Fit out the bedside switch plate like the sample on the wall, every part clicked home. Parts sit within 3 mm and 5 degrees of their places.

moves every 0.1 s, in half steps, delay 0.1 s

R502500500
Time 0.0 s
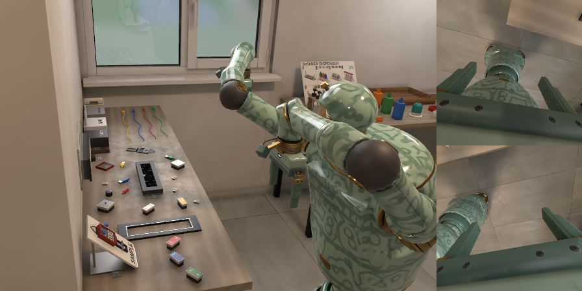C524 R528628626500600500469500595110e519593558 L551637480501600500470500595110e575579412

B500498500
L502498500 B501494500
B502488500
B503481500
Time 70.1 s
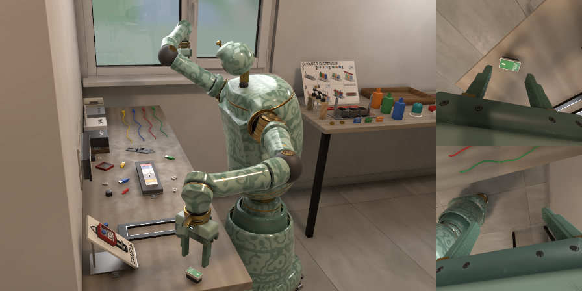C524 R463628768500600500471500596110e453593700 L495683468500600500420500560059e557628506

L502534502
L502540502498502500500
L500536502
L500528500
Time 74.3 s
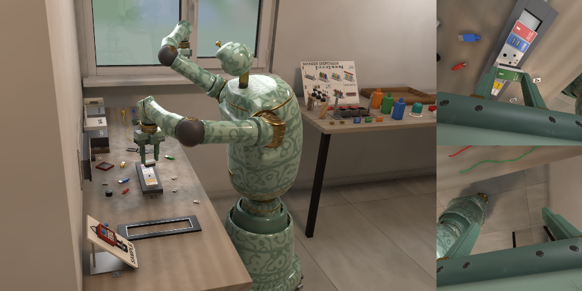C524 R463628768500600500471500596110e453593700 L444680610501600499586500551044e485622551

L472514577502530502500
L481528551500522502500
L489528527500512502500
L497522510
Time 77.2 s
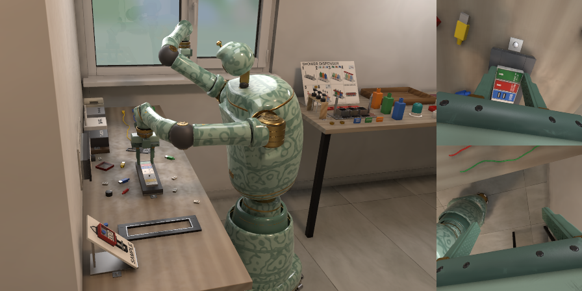C524 R463628768500600500471500596110e453593700 L437693628499600500596501528044e478634569

hold
L500514498
L500504498
L500500498
L500496498
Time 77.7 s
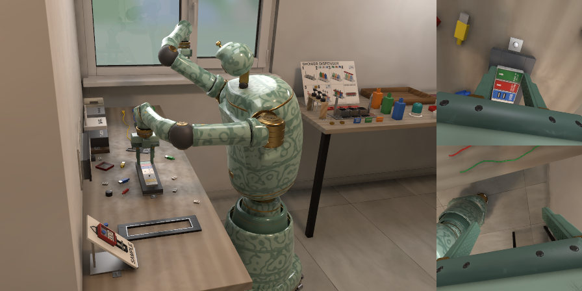C524 R463628768500600500471500596110e453593700 L437693628499600500596501528044e478634569

hold
hold
L500496500500500500515
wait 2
L502498500
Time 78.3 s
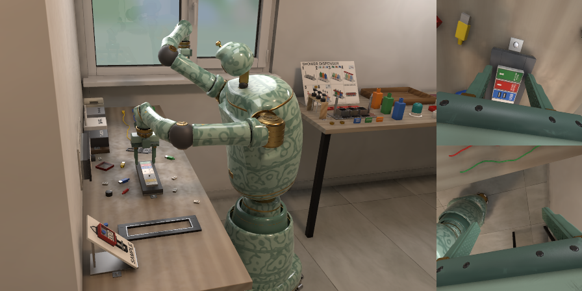C524 R463628768500600500471500596110e453593700 L436692628499600500596501528059e478634569

hold
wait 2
L502486500
L504470496500498500500
L513458471500488500500
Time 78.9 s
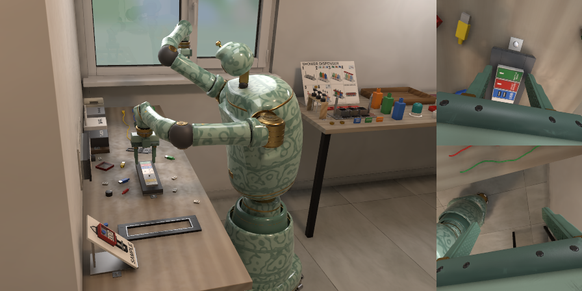C524 R463628768500600500471500596110e453593700 L437690628500600500596500528059e479632568

L523456441500474500540
L532472410500460500540
L539490392500452498540
L544498382500448498500
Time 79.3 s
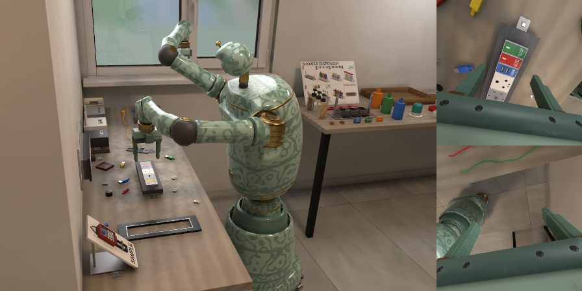C524 R463628768500600500471500596110e453593700 L441683617499600500590501544095e482626557

L546498380500448498500
L544500382500448498500
L544500382500446498500
L544500382500446498500
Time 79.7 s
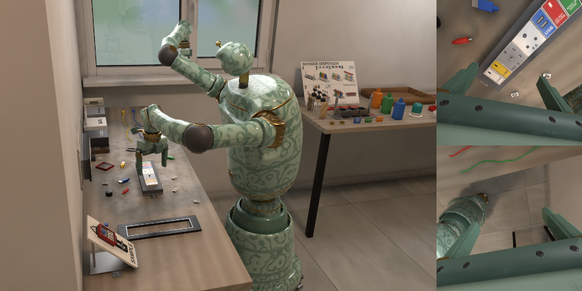C524 R463628768500600500471500596110e453593700 L450683592499600500567501574104e495622535

L544500380500448500500
L546500380500448500500
L546498382500446498500
L544500382500446498500
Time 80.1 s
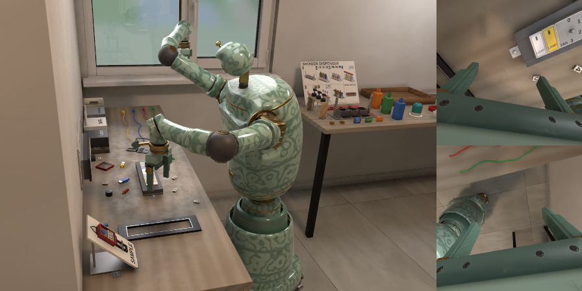C524 R463628768500600500471500596110e453593700 L459683567499600500534500594104e514621519

L542500384500448498500
L543500390500452498500
L539500400498456500500
L530500418498464500500
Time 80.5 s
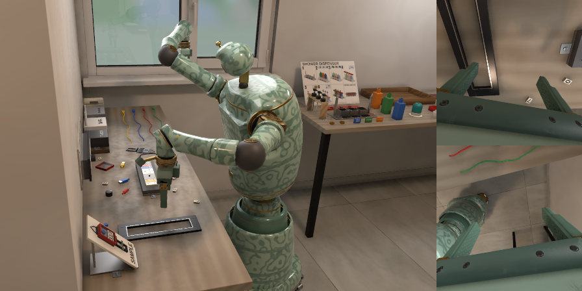C524 R463628768500600500471500596110e453593700 L469683540500600501492499600104e537623508

L523500435500472500500
L516500455500480500500
L511500473498488500500
L505498490
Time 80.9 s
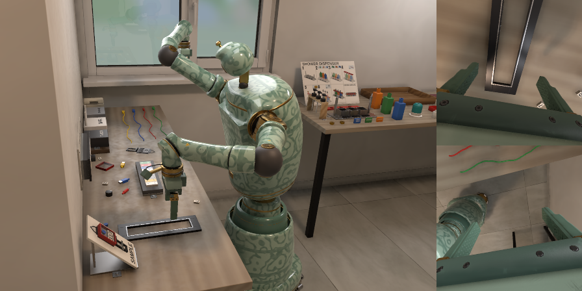C524 R463628768500600500471500596110e453593700 L474683528499600500473500596104e544625507

L502498498500498498500
hold
L500500500500500500500
hold
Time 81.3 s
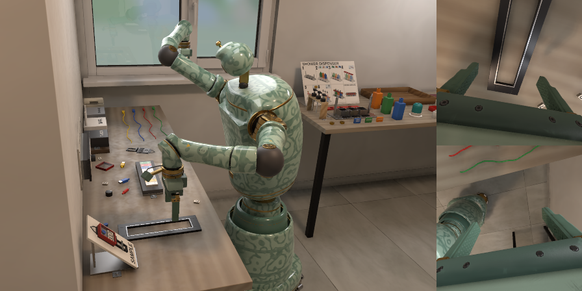C524 R463628768500600500471500596110e453593700 L474683527500600500472500596104e544625507

hold
L494506498
L486518497
L472532495
